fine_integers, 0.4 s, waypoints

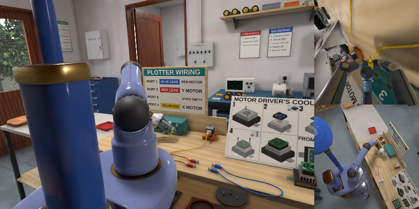R 582 130 60, 28 -79 -54, 67 56 -48, 12, tips 0 -2 140, 10 16 145, 18 -10 95. Base. Camera -386 -362 485, 83 51 -24, 51 -86 -6
58224,12955,5980,7218,22282,-10180,1234,0,-244,14025,1044,1633,14472,1803,-1013,9502,0,0,0

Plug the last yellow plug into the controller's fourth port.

57316,12478,5057,12183,22558,-6005,0,0,989,13174,-193,-331,13420,1771,-1050,9472,-6,1,3
